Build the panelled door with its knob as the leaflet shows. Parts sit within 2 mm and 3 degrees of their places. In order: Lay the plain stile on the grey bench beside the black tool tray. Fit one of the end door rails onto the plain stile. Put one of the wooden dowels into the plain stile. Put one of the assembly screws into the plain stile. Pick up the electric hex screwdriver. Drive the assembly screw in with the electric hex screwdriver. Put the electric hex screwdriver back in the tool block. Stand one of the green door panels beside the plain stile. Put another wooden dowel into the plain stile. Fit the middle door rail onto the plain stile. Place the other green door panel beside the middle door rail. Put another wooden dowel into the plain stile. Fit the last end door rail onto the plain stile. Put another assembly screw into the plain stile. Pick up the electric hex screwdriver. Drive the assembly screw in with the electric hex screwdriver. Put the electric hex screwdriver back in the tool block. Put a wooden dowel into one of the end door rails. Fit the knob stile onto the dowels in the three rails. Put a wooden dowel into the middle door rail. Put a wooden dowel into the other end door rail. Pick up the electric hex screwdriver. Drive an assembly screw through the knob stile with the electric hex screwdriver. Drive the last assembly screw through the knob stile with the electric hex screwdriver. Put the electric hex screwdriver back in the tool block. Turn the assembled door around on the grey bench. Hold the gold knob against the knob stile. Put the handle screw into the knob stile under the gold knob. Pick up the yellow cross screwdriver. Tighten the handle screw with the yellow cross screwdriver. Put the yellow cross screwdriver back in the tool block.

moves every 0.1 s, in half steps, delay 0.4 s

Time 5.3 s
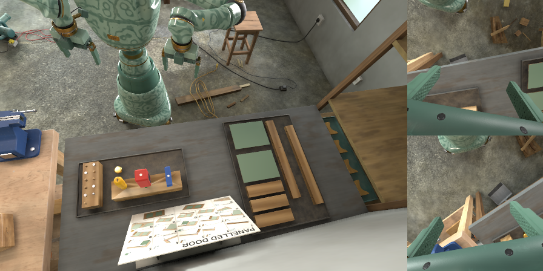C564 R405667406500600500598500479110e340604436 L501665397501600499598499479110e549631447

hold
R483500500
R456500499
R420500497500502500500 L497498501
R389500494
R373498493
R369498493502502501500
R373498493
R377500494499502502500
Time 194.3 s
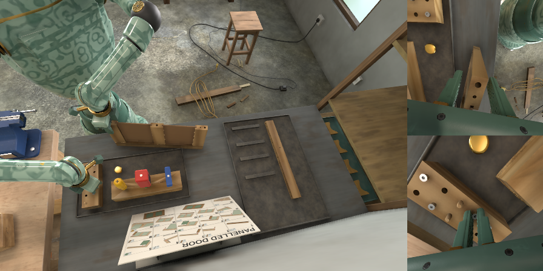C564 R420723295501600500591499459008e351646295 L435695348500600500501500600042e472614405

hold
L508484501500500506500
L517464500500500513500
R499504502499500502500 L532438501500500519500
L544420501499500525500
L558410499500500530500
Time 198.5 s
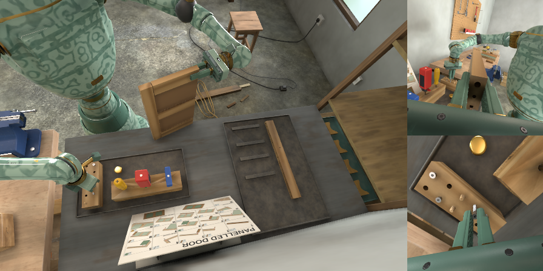C564 R420713295500600500591500459008e349642294 L507645377413501451451500587019e503638454

R547414589546552491500
R550418575545554482500
R552424563543552475500
R553428553542550466500
R554432545539548461500
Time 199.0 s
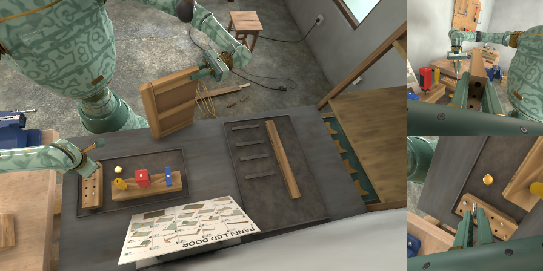C564 R426692312500597524576516438008e354638294 L507645377413501451451500587019e503638454

R552436538539546457500
R548438532538542452500
R544438533540536448500
R539438533540532447500
R533440539541526445500
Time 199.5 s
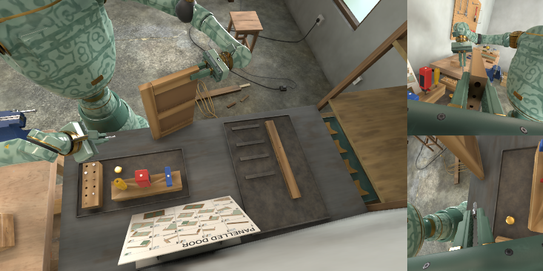C564 R440672328539578549548529417008e348644295 L507645377413501451451500587019e503638454

R525438549544520443500
R515446548540514453500
R507458541532508465500e498554529
R503474527519504477500e503536520
R500488513e502518511
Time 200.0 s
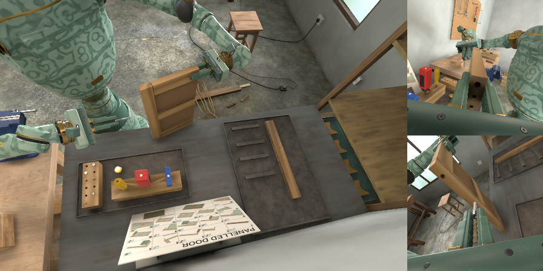C564 R451657337579533551538540416008e338655300 L507645377413501451451500587019e503638454

hold
hold
hold
R510496508
R521490514499498502500
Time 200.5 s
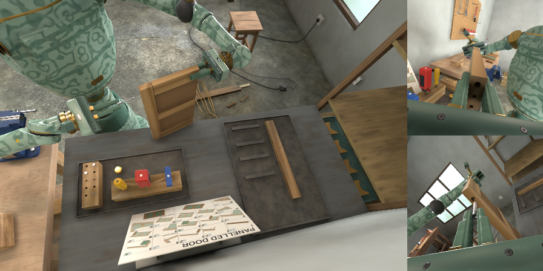C564 R454648346587498549544547424008e337667306 L507645377413501451451500587019e503638454

R521492514
R515496512
R514498509
R512498508
R506500506
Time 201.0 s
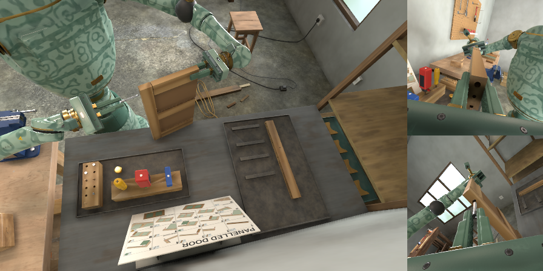C564 R457646348587498550545547424008e340666306 L507645377413501451451500587019e503638454

R501500503
hold
hold
hold
R511498506
